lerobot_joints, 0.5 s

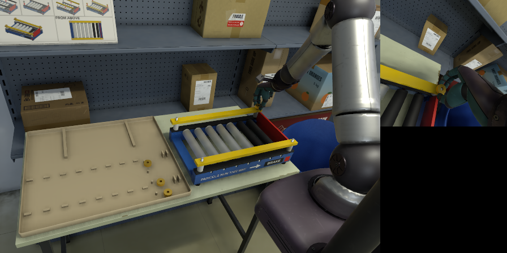R joints 17 45 -9 95 70 12 -74, 609 -196 128, -1 1 -100, 98 -22 -1, 19, tips 14 30 124, 23 65 125, 6 64 125, -10 41 57, -22 42 52. Torso joints 665. Base. Camera -156 539 710, 71 -38 -59, -39 -91 13
{"j1.pos": 16.9, "j2.pos": 44.6, "j3.pos": -8.7, "j4.pos": 94.8, "j5.pos": 70.2, "j6.pos": 12.2, "j7.pos": -74.3, "grip.pos": 20, "thumb_x.pos": 14.0, "thumb_y.pos": 30.1, "thumb_z.pos": 124.1, "index_x.pos": 23.5, "index_y.pos": 65.1, "index_z.pos": 125.3, "middle_x.pos": 5.8, "middle_y.pos": 63.8, "middle_z.pos": 125.2, "ring_x.pos": -9.5, "ring_y.pos": 41.0, "ring_z.pos": 57.0, "little_x.pos": -21.7, "little_y.pos": 41.5, "little_z.pos": 51.7, "t1.pos": 665.1, "forward.pos": 0.0, "left.pos": 0.0, "turn_left.pos": 0.0}

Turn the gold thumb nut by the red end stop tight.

{"j1.pos": -24.7, "j2.pos": 63.8, "j3.pos": -58.9, "j4.pos": 93.0, "j5.pos": 61.7, "j6.pos": 24.2, "j7.pos": 0.1, "grip.pos": 5, "thumb_x.pos": 17.1, "thumb_y.pos": 44.5, "thumb_z.pos": 120.4, "index_x.pos": 22.7, "index_y.pos": 59.3, "index_z.pos": 123.1, "middle_x.pos": 5.8, "middle_y.pos": 58.7, "middle_z.pos": 123.3, "ring_x.pos": -10.1, "ring_y.pos": 43.7, "ring_z.pos": 55.3, "little_x.pos": -21.5, "little_y.pos": 41.7, "little_z.pos": 51.2, "t1.pos": 664.8, "forward.pos": 0.1, "left.pos": 0.1, "turn_left.pos": 0.0}
